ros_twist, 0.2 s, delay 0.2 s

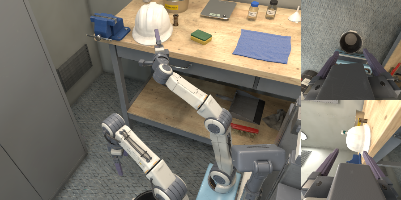R 719 -434 749, 50 -86 4, 2 -3 -100, 80. L 653 73 478, 0 0 -100, 29 -96 0, 80. Camera 239 538 1420, 35 -62 -70, -90 -43 -6

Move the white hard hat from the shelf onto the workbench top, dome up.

finished: true
